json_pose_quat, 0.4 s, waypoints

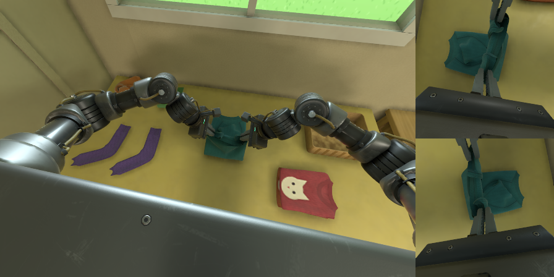R 493 -55 956, 22 42 -88, 97 1 25, 5. L 492 76 956, 22 -42 -88, -97 -1 -24, 7. Base. Head 12 60. Camera 115 13 1566, 49 10 -87, 20 -98 0
{"right": {"position": [0.493, -0.055, 0.956], "rotation": [0.066, -0.661, -0.709, -0.237], "gripper": 0.005}, "left": {"position": [0.492, 0.076, 0.956], "rotation": [0.065, 0.669, -0.701, 0.236], "gripper": 0.007}, "base": [0.000, 0.000, 0.000], "head": [0.202, 1.050]}

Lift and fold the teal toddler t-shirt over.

{"right": {"position": [0.601, -0.055, 0.893], "rotation": [0.109, -0.674, -0.704, -0.195], "gripper": 0.007}, "left": {"position": [0.599, 0.077, 0.894], "rotation": [0.108, 0.682, -0.695, 0.198]}, "head": [0.201, 1.050]}
